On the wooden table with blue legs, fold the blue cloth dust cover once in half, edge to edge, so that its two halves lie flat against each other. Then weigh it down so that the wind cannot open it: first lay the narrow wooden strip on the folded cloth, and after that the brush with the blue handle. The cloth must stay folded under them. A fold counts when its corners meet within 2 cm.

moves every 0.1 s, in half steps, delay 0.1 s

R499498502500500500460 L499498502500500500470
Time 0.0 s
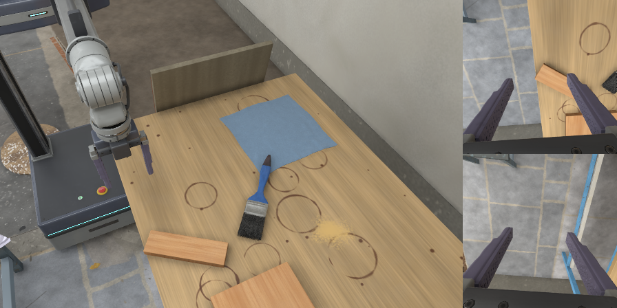C548 R368654333500600500591500542080e358591356 L445654369500600500591500542080e435591391

R515498518500510500460 L518498509500504500500
R536498541500528500460 L551498518500512500500
R562496569500548500500 L585498530500522500500
R580496586500560500500 L608498537500528500500
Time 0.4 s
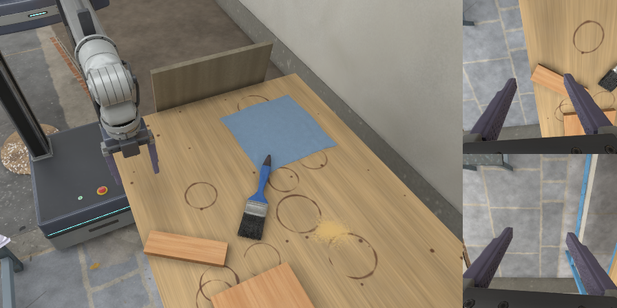C548 R373654338500600500595500530078e360591359 L452654371500600500593500537066e439591393

R591498596500566500460 L619498541500530500500
R592498599500570500463 L623498542498532499500
R590498598500570500500 L622498544498532499500
R590498598500570500500 L622496544501532498500
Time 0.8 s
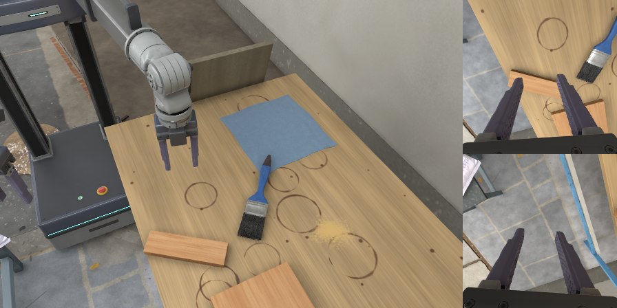C548 R391654357499600500599501484042e375591376 L476654379500600500599500516050e459591399

R590498598501570498500 L623496542501532498500
R590498598499570497500 L621498541500532500500
R588498598499570497500 L621496541500530500500
R588498598500570500500 L621496541501530498500
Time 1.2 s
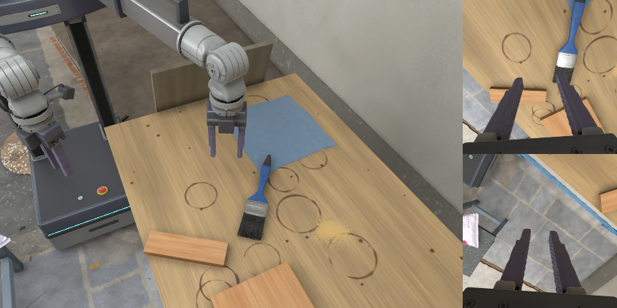C548 R410654377500600499580500440027e390591393 L501654387499600500600501493050e482591405

R580498586501562498500 L608496537501528498500
R564498570501550498500 L585496529500522500500
R539498546501532498500 L553496519500514500500
L522496510
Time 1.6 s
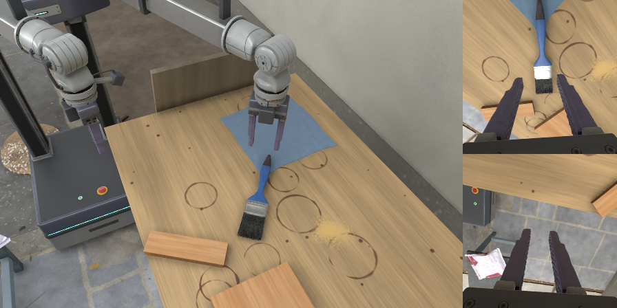C548 R425654393500600499550500413027e404591408 L522654394499600500597501476050e502591411

R501498504500504500500 L501496503499502497500
hold
hold
hold
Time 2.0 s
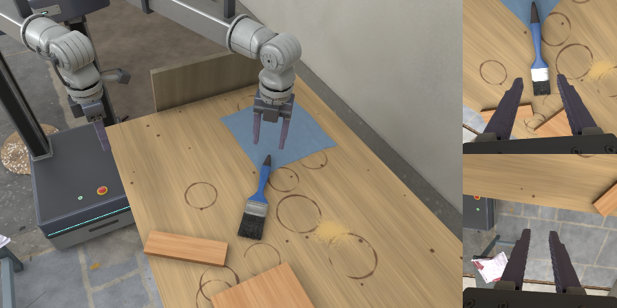C548 R426654395500600499547500412027e406591411 L524654395500600500597500474050e505591412

R498498499
R498500499 L497500501
R497510501e499512497 L499510502e503512499
R497524501e499526497 L499522502e503526499
R497538501e499538497 L498536499e501538498
R498548499e501546498 L498548499e501546498
